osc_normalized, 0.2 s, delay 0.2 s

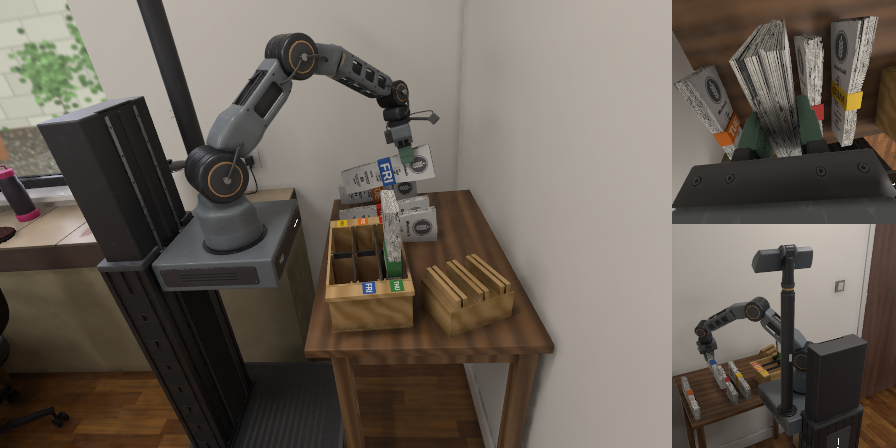R 498 348 208, 18 -11 -98, 1 -99 11, 27. Base. Camera 437 -743 606, -15 86 -49, 99 10 -12

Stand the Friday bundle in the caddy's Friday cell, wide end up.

[-0.160, -0.204, 0.255, -0.187, -0.245, -0.238, 0.54, 0.000, 0.000, 0.000]
